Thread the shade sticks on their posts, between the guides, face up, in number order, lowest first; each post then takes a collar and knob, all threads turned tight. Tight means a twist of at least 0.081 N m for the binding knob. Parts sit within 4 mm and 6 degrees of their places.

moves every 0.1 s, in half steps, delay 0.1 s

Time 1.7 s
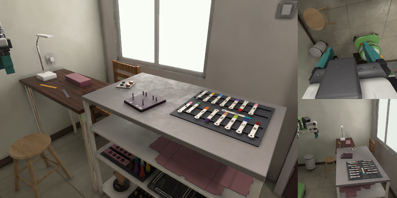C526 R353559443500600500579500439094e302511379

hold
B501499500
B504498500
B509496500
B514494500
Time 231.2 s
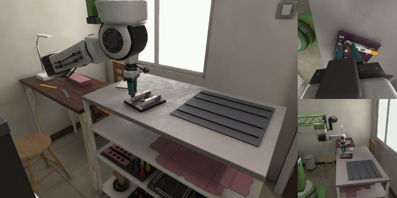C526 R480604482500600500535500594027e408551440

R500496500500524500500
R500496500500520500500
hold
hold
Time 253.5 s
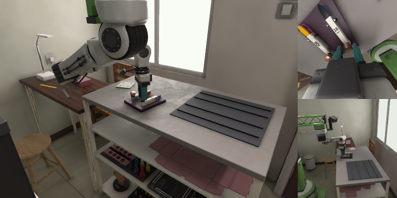C526 R494603466500600500543500410035e415560444

R500498498500380500500
R502500498500386500500e513528491
R500500500500388500500e506510498
R498498500500390500500e500500500
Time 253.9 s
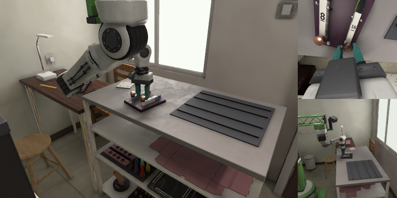C526 R494603466500600500596500473035e420571440

R500498500500390500500e498494504
R502500500500390500500e498494504
R500500500500390500500e504504498
R500500498500390500500e502502498
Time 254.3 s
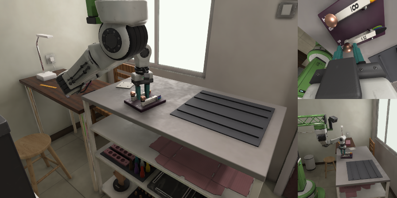C526 R494603466500600500586500551035e419570440

R500500500500390500500e502504498
R500500500500388500500e502506498
R500500500500384498500e513526489
R500498500500402500489e515530487
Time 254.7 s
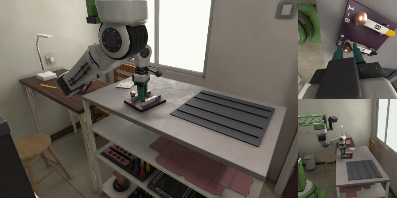C526 R493603466500600500522500598035e420571439

R500498500500448500500
R500500500500484500500
hold
hold
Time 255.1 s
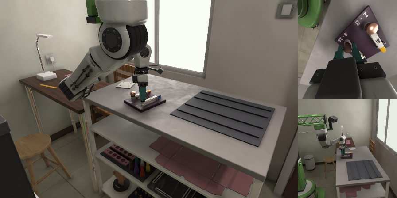C526 R494603466500600500487500599028e422575437

hold
R500500500500524500500
R500500500502570500495
R500500500502606500500e470442524
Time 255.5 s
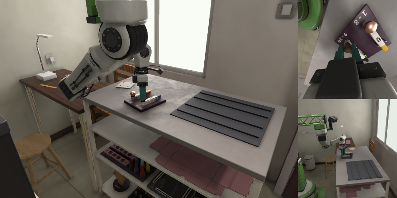C526 R494603466500600500500500600027e422575438

R500500500500618500500
R500500500500620502500
R500500500500622502500
R500500500500622500500e482438525
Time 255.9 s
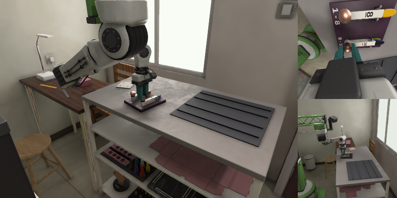C526 R494603466500600500576500565027e416563443

R500500500500620500500
R500500500500620502500
R500500500500622502500
R500500500500622500500e493446519
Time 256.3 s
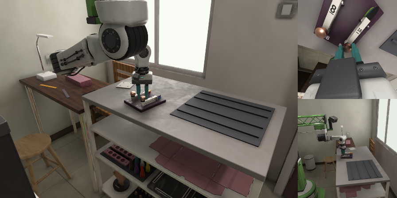C526 R494603466500600500598500483027e413551448

R500500500500622500500
R500498500502620500500
R500498500502620500500
R500500500500622502500
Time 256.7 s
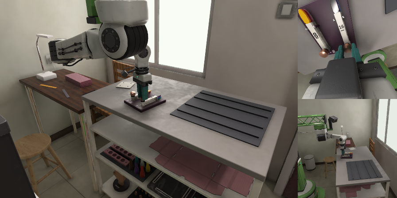C526 R494603466501600500549500413027e412541451

R500500500500622502500e508450522
R500500500502620500500
R500498500502620500500
R500498500500620500500e500486504
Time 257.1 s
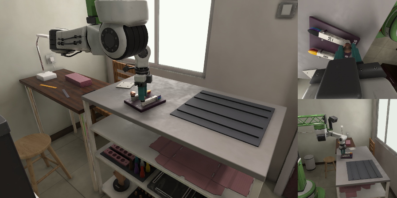C526 R494603466500600500464500407027e413531455

R500498500500618500500e500498500
R500498500502616500500
R500498500502616500500e500502498
R500498500500616500500
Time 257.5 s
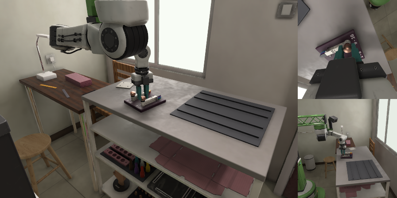C526 R494603466500600500406500467027e413528456

R500498500500616500500e500504498
R500498500500616500500e500504498
R500498500500616500500
R500498500500608500500e502488504
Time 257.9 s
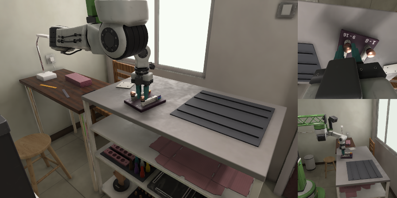C526 R494603466500600500413500549027e413529455

R500498500500568500500
R500498500500526500500
hold
hold
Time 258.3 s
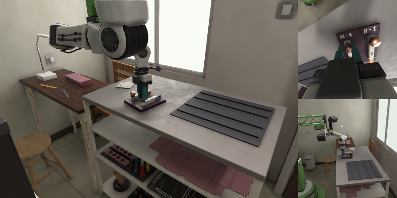C526 R494603466500600500440500580027e413527456

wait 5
R502498500500500500510
R502498500500500500507
hold
hold
hold
R500498500
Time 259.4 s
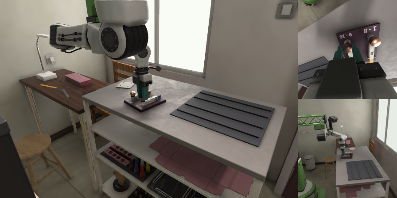C526 R494603466500600500440501580036e413527456

R498498500500474500500
R498500500500426500500
R500500500500392500500
R502500500500380500500
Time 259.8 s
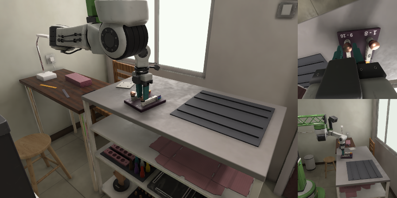C526 R494603466500600500422501563034e413529455

R500500500500378500500
R500500500500378500500
R500500498500380500500
R500500500500380500500
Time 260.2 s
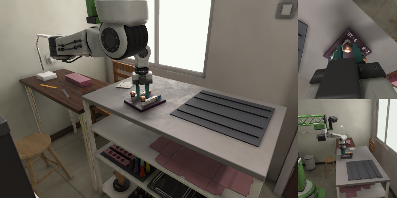C526 R494603466501600500402501480034e412538452

R500498500500378500500
R500498500500378500500
R500500500500380502500
R500500500500380500500
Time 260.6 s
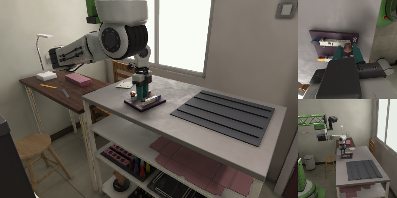C526 R494603466501600500453500412034e413548448

R500500498500378500500
R500500498500378500500
R500500500500380500500
R500500500500380500500
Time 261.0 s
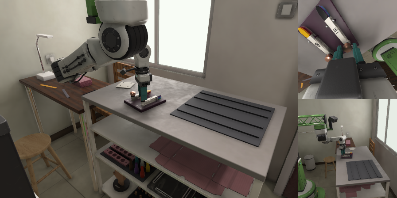C526 R494603466500600500539500408034e415560444

R500500500500382500500
R502500500500386500500e517534489
R500500500500388500500e504504502
R500498500500390500500e500500502
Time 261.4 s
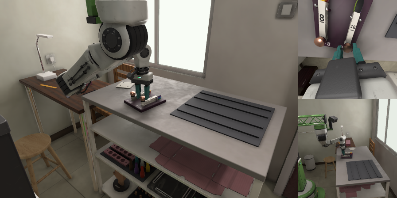C526 R494603466500600500595500469034e420571439

R500498500500390500500e500500500
R500500500500390500500e500502500
R500500500500390500500e500500500
R502500498500390498500e498498500
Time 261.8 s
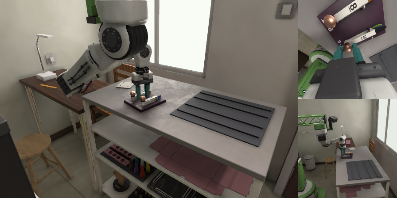C526 R494603466500600500588500548034e420571440

R500498500500390498500e496496500
R500500500500386500500e504510496
R500500500500384500490e517532487
R500500498500414500500
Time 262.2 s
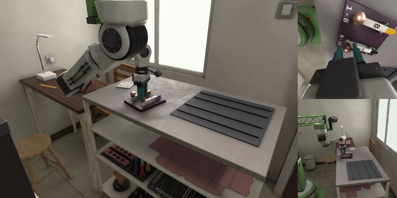C526 R494603466500600500526500597034e420571440

R500500498500462500500
R500498500500492500500
hold
hold
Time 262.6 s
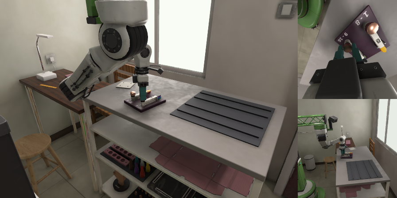C526 R494603466500600500488500599027e423576438

R500500500500502500500
R500500500500536500496e487476509
R500500500500582500500
R500500500500612500500
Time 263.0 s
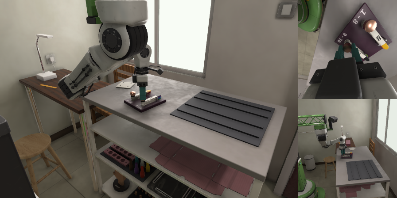C526 R494603466500600500506500600027e421574438

R500500500500620500500e474438526
R500500500500622500500
R500500500502622502500
R500500500502620502500
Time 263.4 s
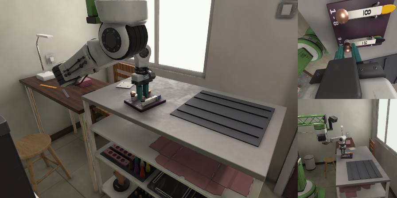C526 R494603466501600500580500560027e416562443

R500500500500620500500e486440523
R500500500500622500500
R500500500500622500500
R500500500500620502500
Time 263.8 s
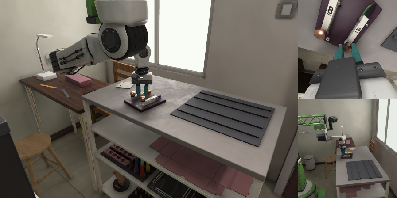C526 R494603466500600500597500476027e413550448

R500500500500620502500
R500500500500622500500
R500500500500622500500e501450518
R500500500502622500500
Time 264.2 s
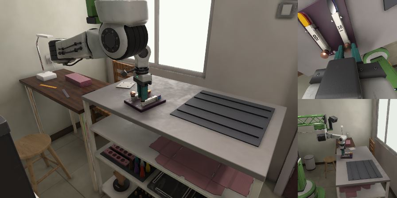C526 R494603466500600500543500410027e412540451

R502500500502620500500
R502498500500620500500
R502498500500622500500
R500498500502620500500e504488504
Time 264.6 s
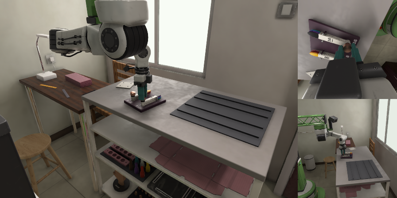C526 R494603466500600500457500410027e413531455

R500498500502618500500
R500498500500616500500e504490504
R502498500500616500500e498506498
R502498500500616500500
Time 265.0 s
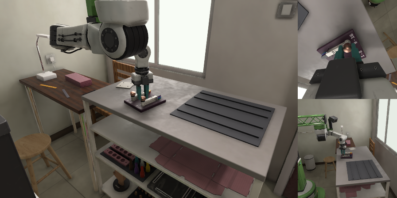C526 R494603466500600500404500473027e413527456

R502498500500614500500e498508498
R500498500500614500500e498502498
R500498500500616500500e500492502
R500498500500598500500e502494502
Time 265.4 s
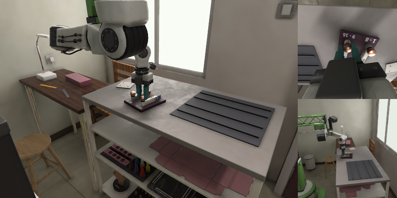C526 R494603466500600500416500554027e413528456

R500498500500554500500
R500498500500518500500
hold
hold
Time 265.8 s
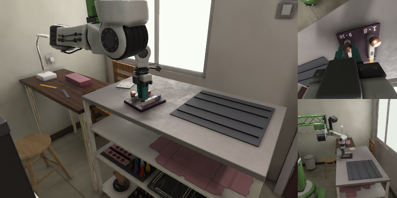C526 R494603466500600500440500580027e413527456

R500498500502500500510
R500498500502500500508
hold
hold
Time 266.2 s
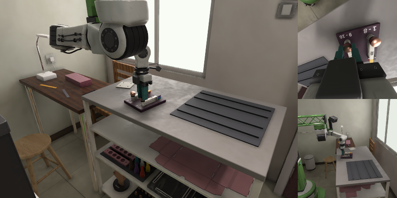C526 R494603466500600500440500580031e413527456

R500500500
hold
R500500500500482500500
R500500500500436500500
R500500500500396500500
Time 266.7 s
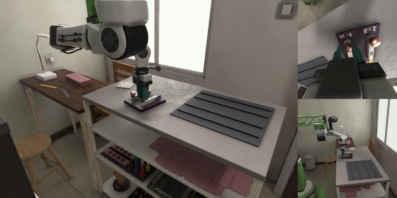C526 R494603466500600500436500577035e413528456

R500500500500382500500
R500500498500380500500
R500498498500378500500
R500498500500378500500
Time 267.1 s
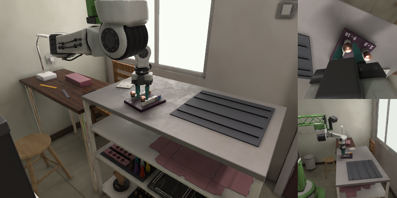C526 R494603466500600500400500507035e412536453

R500500500500378500500
R500500500500378500500
R500500500500380500500
R500500500500380500500
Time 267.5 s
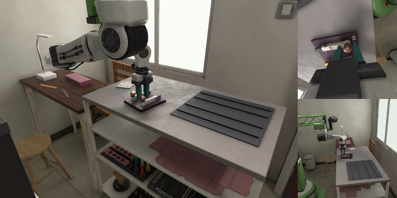C526 R494603466500600500432500427035e413546449

R500500500500378500500
R500500500500378500500
R500500500500380500500
R500500498500380500500
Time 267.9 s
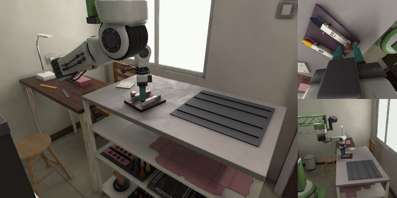C526 R494603466500600500513500401035e415558445

R500500498500378500500
R500498500500380500500e523550480
R500500500500386500500e513524491
R500500500500390500500e506508498
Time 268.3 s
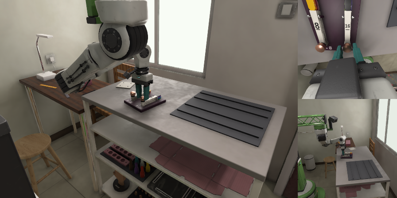C526 R494603466501600500585499447035e419570440

R500500500500390500500e504506500
R500498500500390500500e502500502
R500498500500390500500e498494504
R500500500500390500500e500500500
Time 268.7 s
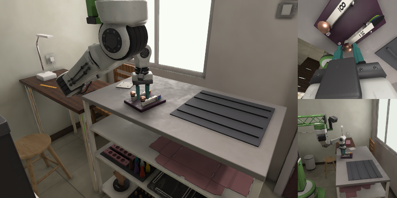C526 R494603466500600500597500525035e420571440

R500500498500390500500e500500500
R500500498500390500500e500502498
R500500500500388498500e504508494
R500500500500382498500e515528487
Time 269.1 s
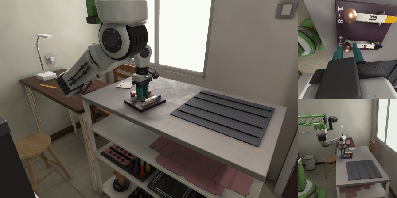C526 R494603466500600500549500587035e420571440

R500498500500406500489
R500500500500452500500e512516495
R500500500
hold
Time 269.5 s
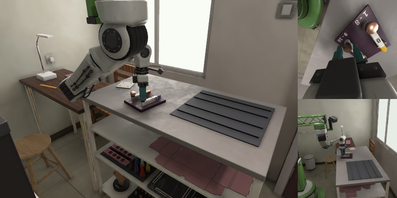C526 R494603466500600500488500599035e422576438

hold
hold
R500498500500526500500
R500498500500574500496
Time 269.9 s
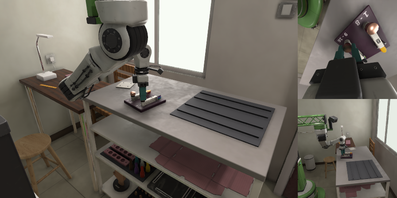C526 R494603466500600500488500599027e422576438

R500498500500608500500e472442524
R500498500500620502500
R500498500500604502500
R500500500500470498504
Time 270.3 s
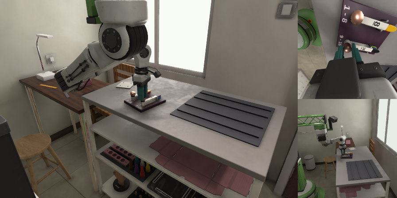C526 R493603466500600500551500586028e417566442

R500500500e511534481
hold
hold
hold
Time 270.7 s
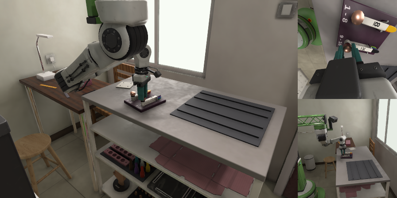C526 R494603466501600500540500592027e418568441

R500500500500516500500e487466515
R500500500500532502506e476430532
R500500500502540502500e474414536
R500500500502538500500e480418529
